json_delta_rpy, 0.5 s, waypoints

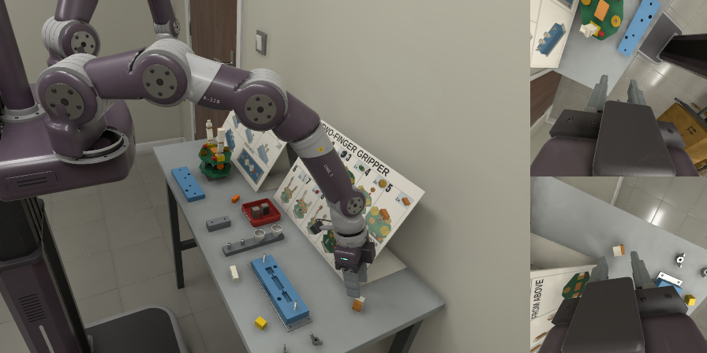R 543 -469 75, 17 -25 -95, -83 -55 0, 43. L 333 290 264, 1 -14 -99, -93 -37 4, 38. Base. Camera 73 -864 715, 40 74 -54, 90 -44 6

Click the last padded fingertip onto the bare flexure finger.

{"right": {"position": {"x": 0.0, "y": 0.1, "z": 0.1}, "rotation": {"roll": -0.1, "pitch": 0.1, "yaw": 0.0}}, "left": {"position": {"x": -58.2, "y": 94.0, "z": 7.3}, "rotation": {"roll": 6.8, "pitch": 0.6, "yaw": 12.5}}, "base": {"forward": 0.1, "left": 0.0, "turn_left": 0.0}}
